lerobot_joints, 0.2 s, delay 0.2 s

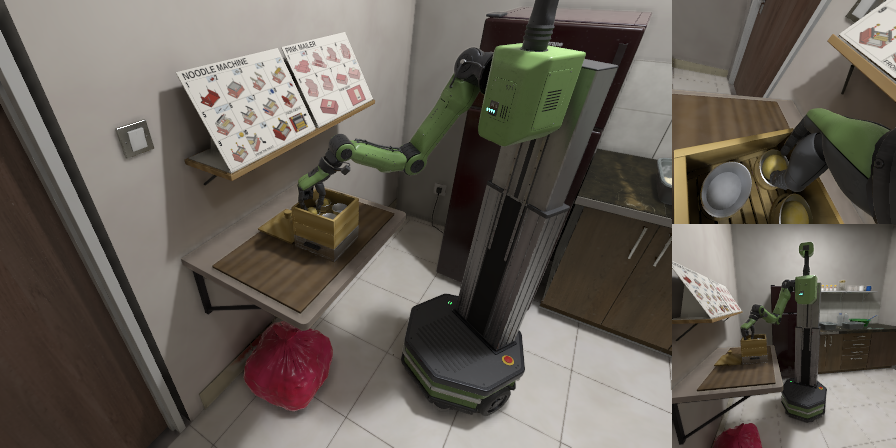R joints 24 11 92 -79 15, 605 -253 171, 0 -1 -100, 96 -28 1, 17, tips 16 24 125, 15 68 126, 7 44 67, -10 41 60. Torso joints 822. Base. Camera 995 727 828, -36 -74 -57, -90 45 -1
{"j1.pos": 23.6, "j2.pos": 10.6, "j3.pos": 91.6, "j4.pos": -79.3, "j5.pos": 15.2, "grip.pos": 18, "thumb_x.pos": 16.2, "thumb_y.pos": 23.8, "thumb_z.pos": 124.7, "index_x.pos": 14.8, "index_y.pos": 67.7, "index_z.pos": 125.9, "middle_x.pos": 6.8, "middle_y.pos": 43.9, "middle_z.pos": 67.2, "ring_x.pos": -9.9, "ring_y.pos": 41.3, "ring_z.pos": 60.2, "t1.pos": 821.8, "forward.pos": 0.0, "left.pos": 0.0, "turn_left.pos": 0.0}

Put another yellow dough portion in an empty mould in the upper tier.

{"j1.pos": 20.1, "j2.pos": 13.5, "j3.pos": 102.1, "j4.pos": -84.6, "j5.pos": 19.4, "grip.pos": 24, "thumb_x.pos": 15.2, "thumb_y.pos": 20.9, "thumb_z.pos": 124.7, "index_x.pos": 15.0, "index_y.pos": 73.0, "index_z.pos": 126.0, "middle_x.pos": 5.8, "middle_y.pos": 43.9, "middle_z.pos": 73.7, "ring_x.pos": -9.9, "ring_y.pos": 40.0, "ring_z.pos": 65.4, "t1.pos": 821.8, "forward.pos": 0.0, "left.pos": 0.0, "turn_left.pos": 0.0}
